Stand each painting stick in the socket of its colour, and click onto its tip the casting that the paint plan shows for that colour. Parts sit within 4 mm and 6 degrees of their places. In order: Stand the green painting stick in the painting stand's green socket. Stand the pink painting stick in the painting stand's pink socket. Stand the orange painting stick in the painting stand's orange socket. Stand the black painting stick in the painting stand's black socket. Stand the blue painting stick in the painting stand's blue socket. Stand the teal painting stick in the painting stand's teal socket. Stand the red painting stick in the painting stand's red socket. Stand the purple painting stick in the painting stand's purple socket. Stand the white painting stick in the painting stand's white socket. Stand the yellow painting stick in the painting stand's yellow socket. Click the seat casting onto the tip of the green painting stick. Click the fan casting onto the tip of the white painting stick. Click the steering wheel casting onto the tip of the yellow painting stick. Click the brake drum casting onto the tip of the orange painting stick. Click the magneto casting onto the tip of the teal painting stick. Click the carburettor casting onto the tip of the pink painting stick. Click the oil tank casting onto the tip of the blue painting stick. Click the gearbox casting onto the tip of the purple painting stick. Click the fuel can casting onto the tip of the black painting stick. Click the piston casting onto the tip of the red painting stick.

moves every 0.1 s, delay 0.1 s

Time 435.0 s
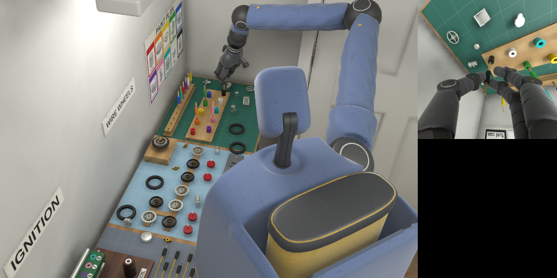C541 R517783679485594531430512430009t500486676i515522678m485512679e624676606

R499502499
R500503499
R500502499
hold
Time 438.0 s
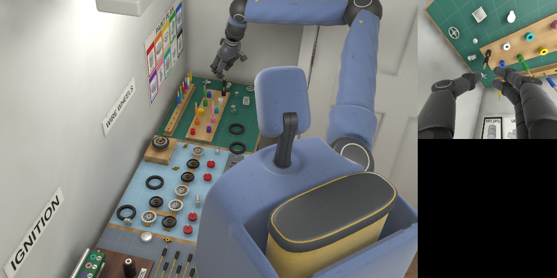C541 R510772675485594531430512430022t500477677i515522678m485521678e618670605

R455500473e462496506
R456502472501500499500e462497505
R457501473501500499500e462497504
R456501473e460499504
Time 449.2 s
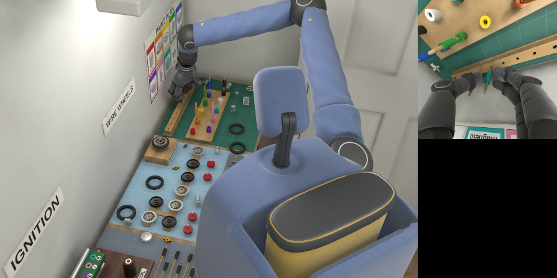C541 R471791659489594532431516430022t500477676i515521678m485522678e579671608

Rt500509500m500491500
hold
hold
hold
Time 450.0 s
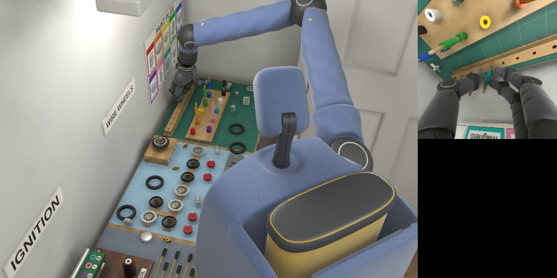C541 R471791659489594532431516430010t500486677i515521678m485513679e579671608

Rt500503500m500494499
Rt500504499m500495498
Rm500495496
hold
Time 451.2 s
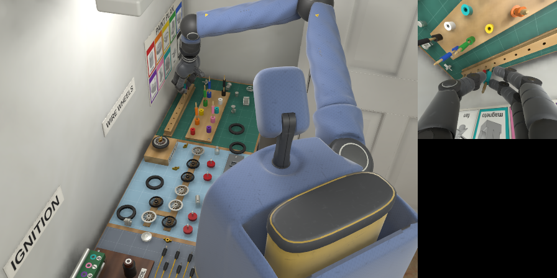C541 R479779656493594534420515442009t500486677i515521678m485513677e585664605

R530497489500517499500
R530497488500518499500
R530496487500518500500
R531496488500518500500e512498499
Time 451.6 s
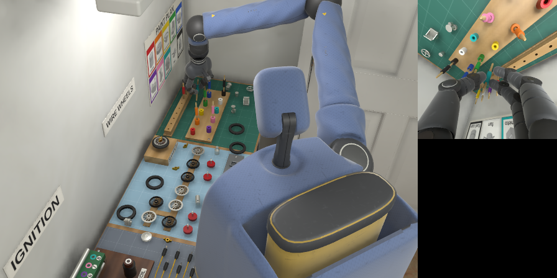C541 R491778652501594535409515462008t500486677i515521678m485513677e591663605

R531497489500517499500e509496498
R528498489499517499500e504491495
R524500490499516499500e501487493
R518504492500511499500e500493497
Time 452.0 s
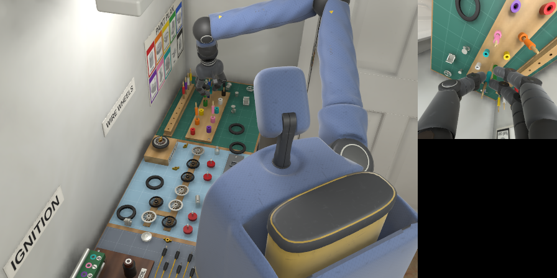C541 R504778648509594533402515485008t500486677i515521678m485513677e595658603

R512508494500506499500e501503502
R506507497e501506503
R502502499500501500500
hold
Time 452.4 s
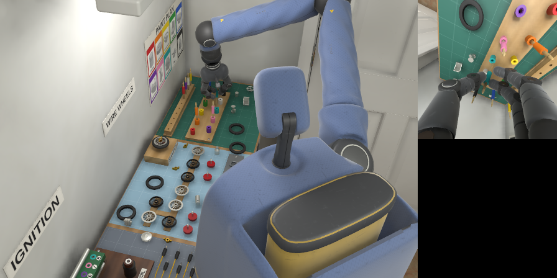C541 R507781647512594532402515491008t500486677i515521678m485513677e595658603

hold
R499498498
hold
R499500498499500498500
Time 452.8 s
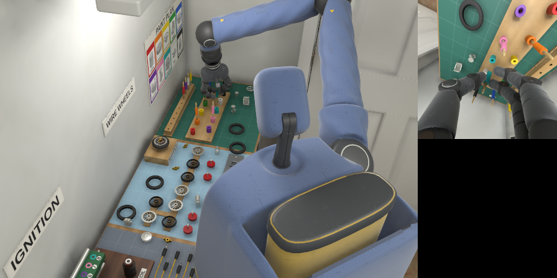C541 R507781647512594532402515491008t500486677i515521678m485513677e595658603

R497502498498500494500
R496502498498500494500
R498502498
R501502498500500499500
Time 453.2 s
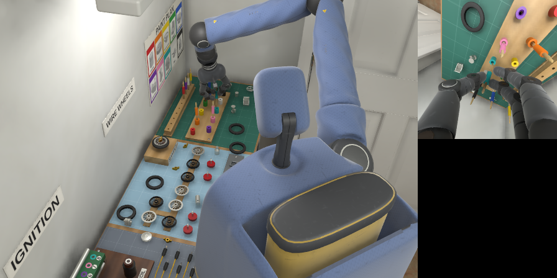C541 R506782647518594530403521491008t500486677i515521678m485513677e589658603

R502502498
R500502498
R499503499
R499503499
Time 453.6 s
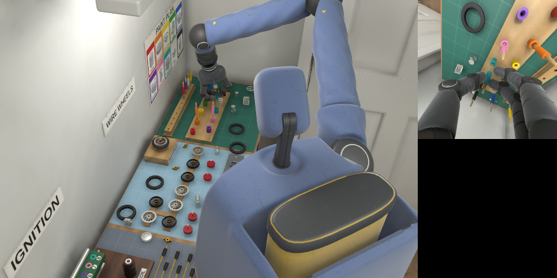C541 R507784646518594530403521491008t500486677i515521678m485513677e588659603

hold
hold
hold
R500503498
R499507499
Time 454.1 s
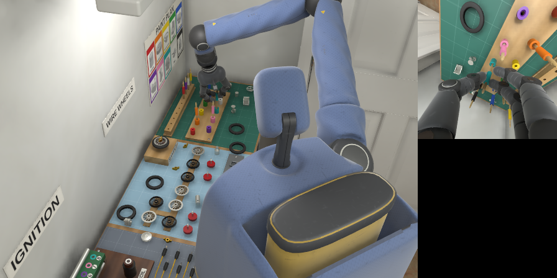C541 R507785646518594530403521491008t500486677i515521678m485513677e588660604

R499510499
R500509499
R500505498
hold
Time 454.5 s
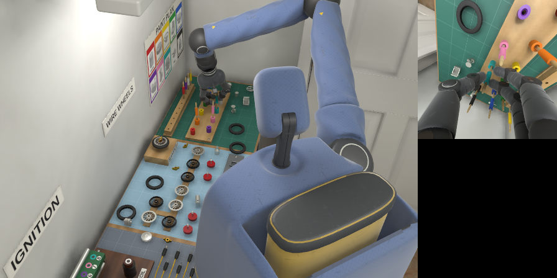C541 R507789647518594530403522491008t500486677i515521678m485513677e588663605

hold
hold
Rt500500499m500500501
Rt500500499m500500501
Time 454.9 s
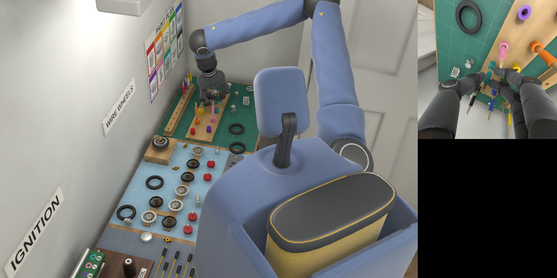C541 R507789646518594530403521491009t500486677i515521678m485513678e588663605

Rt500499500i500501500m500501500
Rt500498500i500503500m500501499
Rt500497500i500504500m500503499
Rt500496500i500505500m500504499
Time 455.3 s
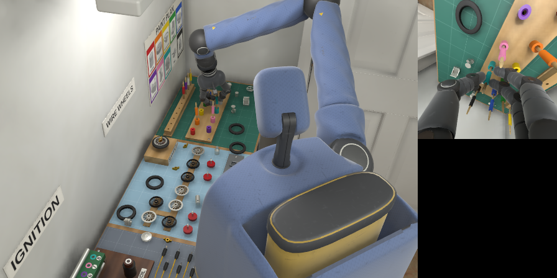C541 R507789646518594530403521491012t500484677i515523678m485514678e588663605

Rt500492500m500506500
R500496499t500494500i500500501
R500486499i500497500e500493497
R499474499i500495500m500502501
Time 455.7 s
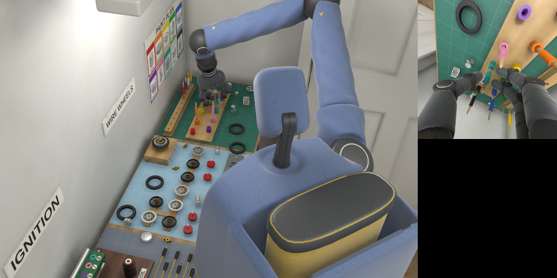C541 R507788646518594530403522491024t500477677i515526678m485520678e588661604

R496463500e497475487
R492459503500498500500e492468482
R485470508500492500500e492479488
R480488512500486501500e496498499
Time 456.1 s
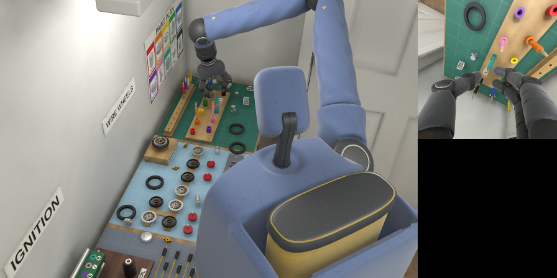C541 R503773648516594531403521486023t500477677i515522678m485522678e586650598

R475501516500483502500e499513508
R473504517500482502500e498516509
R472505518501482502500e495514507
R470504517501482502500e493512506
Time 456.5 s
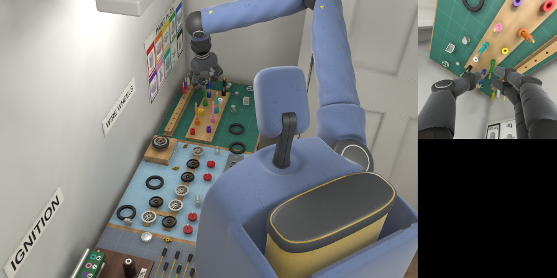C541 R492775656505594533410519461023t500477677i515522678m485522678e584654600

R470504516501483502500e495516509
R471505517500483503500e497520511
R471505518500482503500
R473507517501483502500
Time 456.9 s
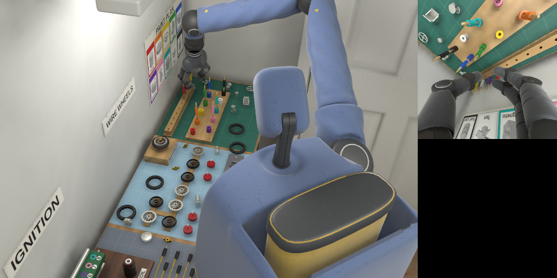C541 R480777663496594533420517442023t500477677i515522678m485522678e581660603

R480516511501488502500
R489526504501493502500e499528513
R496529501e504534515
R500525500500499501500e503528512
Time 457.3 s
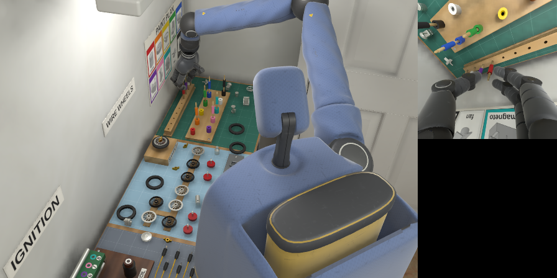C541 R473785667489594532430516430023t500477677i515522678m485522678e580669607

R500514499e500516506
hold
hold
R500498498
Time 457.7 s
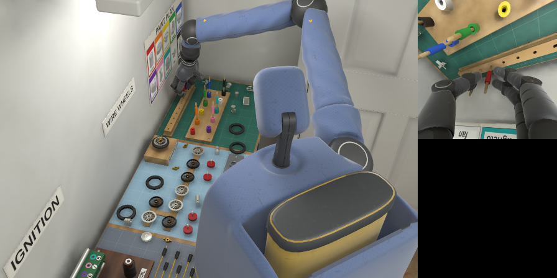C541 R473790668488594532430515430023t500477677i515522678m485522678e580672609

hold
hold
R500499499
R500499499
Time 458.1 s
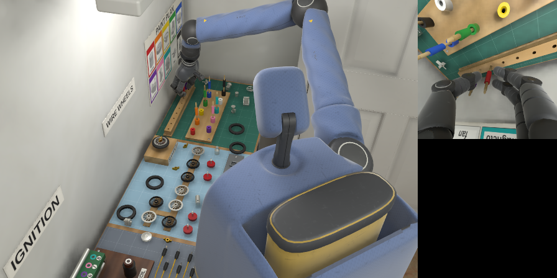C541 R473791668488594532430515430023t500477677i515522678m485522678e580672609

R500499499
hold
hold
Rt500509500m500491500
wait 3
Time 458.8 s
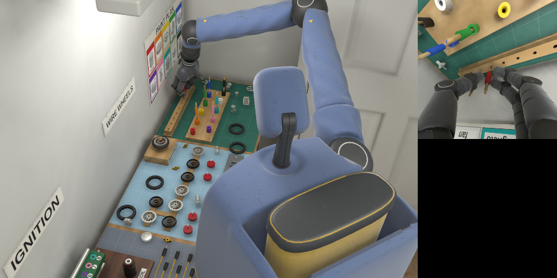C541 R473791668488594532430515430011t500485677i515522678m485514679e580672609

Rt500502499m500498499
Rt500503499m500497499
Rm500496498
Rt500503499m500495498
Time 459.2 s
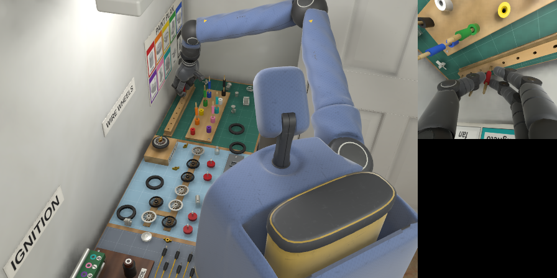C541 R473791668488594532430515430010t500486677i515522678m485514678e580672609

Rm500494498
Rm500494498
hold
hold
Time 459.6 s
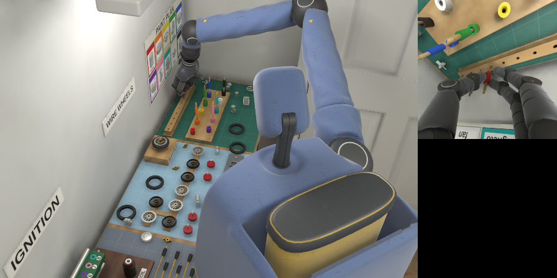C541 R473791668488594532430515430009t500486677i515522678m485513678e580672609

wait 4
R499486498
R499475497
R498471491
R497474481
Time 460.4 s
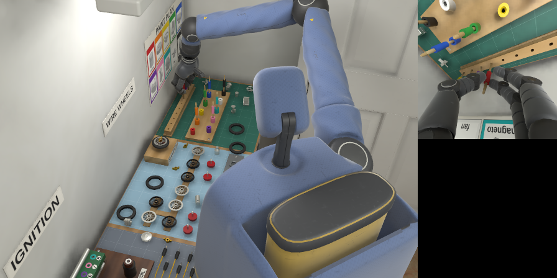C541 R473785667488594532430515430009t500486677i515522678m485513678e582669607

R495482465e499487495
R493491452e497489495
R491496446e495492496
R491497445e493494497
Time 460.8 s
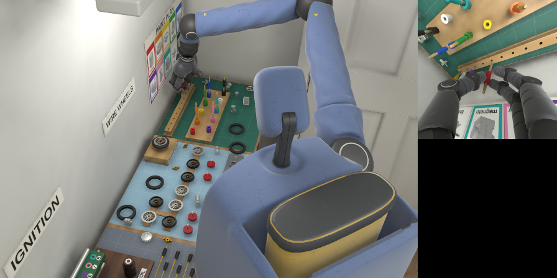C541 R471779651488594532430515430009t500486677i515522678m485512678e582663605

R491496445e491493496
R492497445e490493496
R499497446e494494496
R508497450e502494497
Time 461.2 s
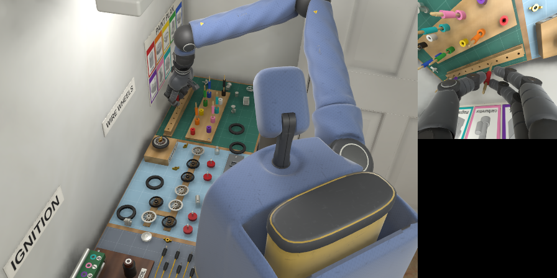C541 R468778628488594533430516430009t500486677i515522678m485512678e579658602

R525498461e519496499
R538499474e533499501
R536506485e530505503
R524512492
